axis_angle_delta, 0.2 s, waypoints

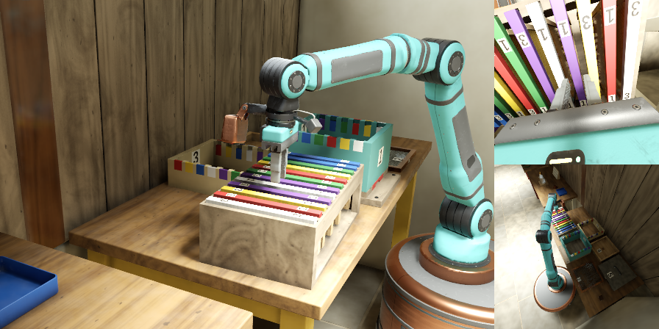R 690 547 194, 0 0 -100, 32 95 0, 27. Camera 674 1708 609, 7 -94 -32, -100 -9 3

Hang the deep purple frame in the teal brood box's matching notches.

position: 0.0 -0.1 -2.9; rotation: -0.03 0.68 0.74 0.6
